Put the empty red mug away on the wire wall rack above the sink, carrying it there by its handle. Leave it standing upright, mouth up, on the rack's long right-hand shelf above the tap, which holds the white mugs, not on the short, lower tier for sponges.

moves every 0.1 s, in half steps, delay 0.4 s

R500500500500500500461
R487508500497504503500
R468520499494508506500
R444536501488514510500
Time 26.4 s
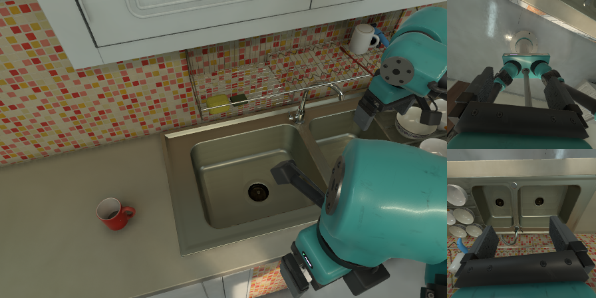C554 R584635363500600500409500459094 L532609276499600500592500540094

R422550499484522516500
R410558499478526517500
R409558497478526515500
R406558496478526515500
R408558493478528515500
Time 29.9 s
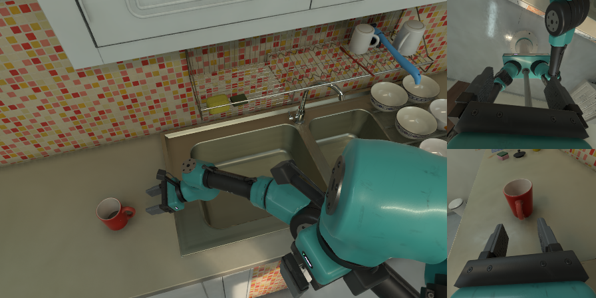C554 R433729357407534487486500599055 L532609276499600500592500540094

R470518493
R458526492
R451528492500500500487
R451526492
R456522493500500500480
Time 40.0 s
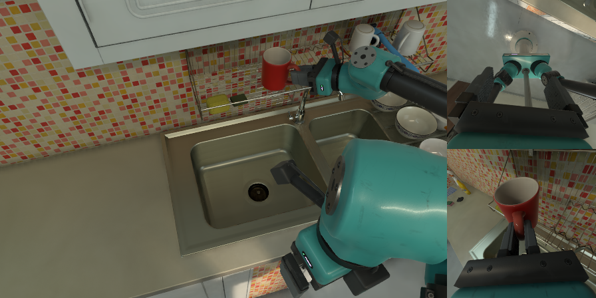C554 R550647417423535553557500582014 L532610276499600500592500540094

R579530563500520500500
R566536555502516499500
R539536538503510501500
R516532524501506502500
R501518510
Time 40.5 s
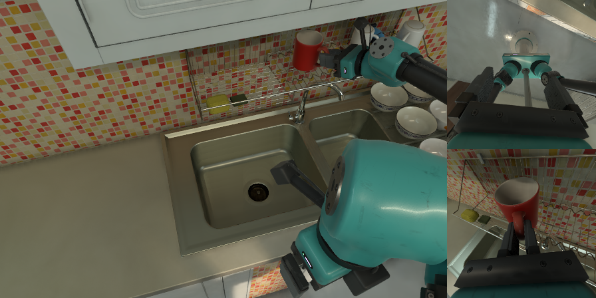C554 R574650437435535568573501569014 L532609276499600500592500540094

R501506504
hold
hold
hold
R500498500503500501500
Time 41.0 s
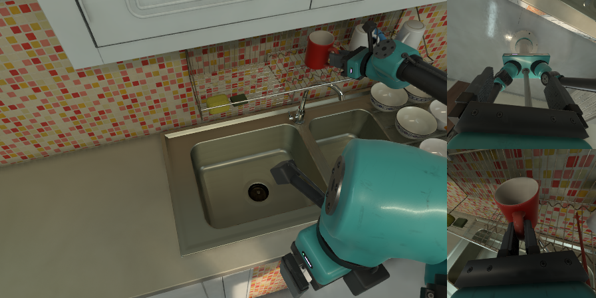C554 R581658444440535572577500563014 L532609276499600500592500540094

R500500500
R500504500
R497508499
R498510501
R500510500
R500510500
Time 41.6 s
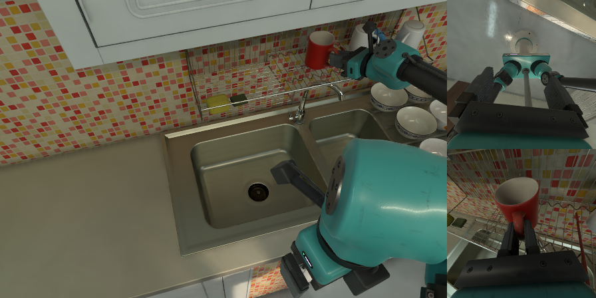C554 R581659444440534573577500563014 L532609276499600500592500540094

R500508500
R500500500
hold
hold
hold
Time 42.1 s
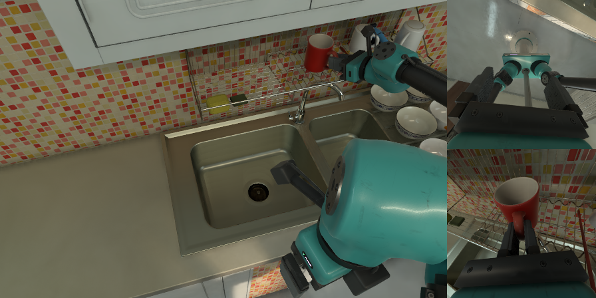C554 R581661444440533573577500563014 L532609276499600500592500540094

hold
hold
R498500501499500498514
hold
R500500500500500500500
hold
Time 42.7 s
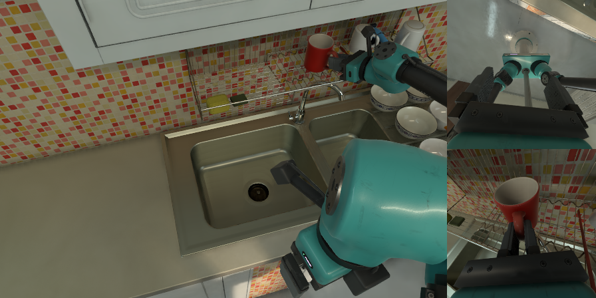C554 R581661444440534573577500563015 L532609276499600500592500540094

R502500499500500500540
R510496486500500500540
R522492470500500500540
R541488449500500500540
R556488432500500500539
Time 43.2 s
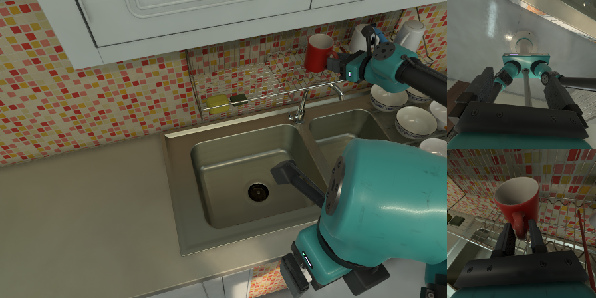C554 R581661444440534573577500563037 L532609276499600500592500540094

R566486423
R562490424
R551494436
R536498453
R519500475
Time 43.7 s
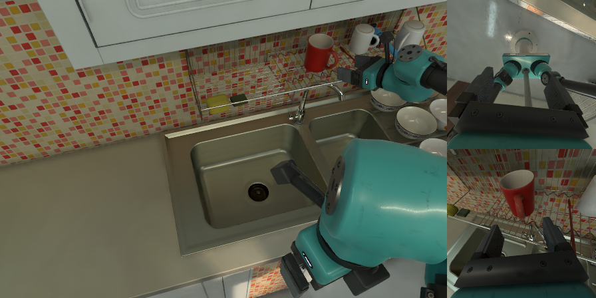C554 R595658428441534573578500563086 L532609276500600500592500540094

hold
hold
hold
hold
hold
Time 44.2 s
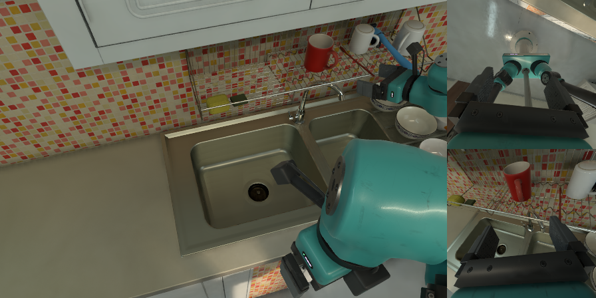C554 R601657419441534573577500563094 L532609276499600500592500540094

hold
hold
hold
hold
hold
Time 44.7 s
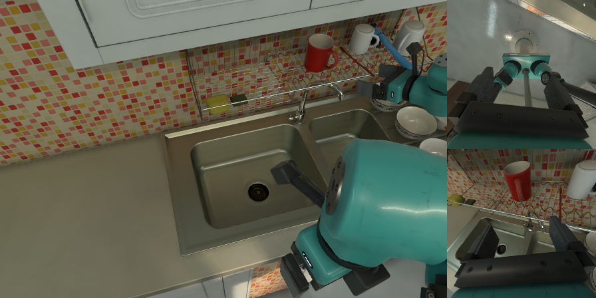C554 R601657419440534573577500563094 L532609276499600500592500540094

hold
hold
hold
hold
hold
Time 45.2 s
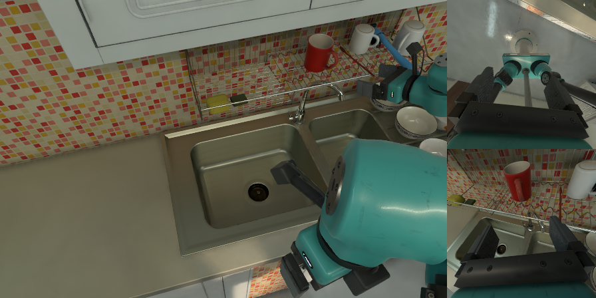C554 R601657419440534573577500563094 L532609276499600500592500540094

done
